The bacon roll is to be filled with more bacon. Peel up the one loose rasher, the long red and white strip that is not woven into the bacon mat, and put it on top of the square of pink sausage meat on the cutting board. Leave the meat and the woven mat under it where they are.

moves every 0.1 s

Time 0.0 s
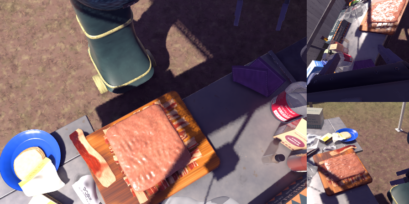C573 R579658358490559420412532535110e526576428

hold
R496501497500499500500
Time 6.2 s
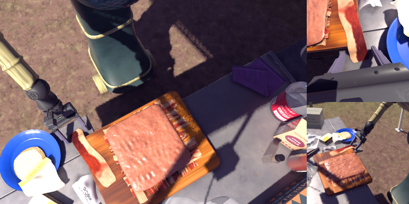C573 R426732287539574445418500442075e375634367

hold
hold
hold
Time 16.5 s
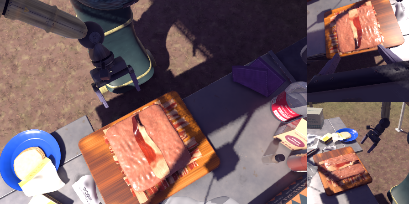C573 R474695313531577444413500451110e396600357

done
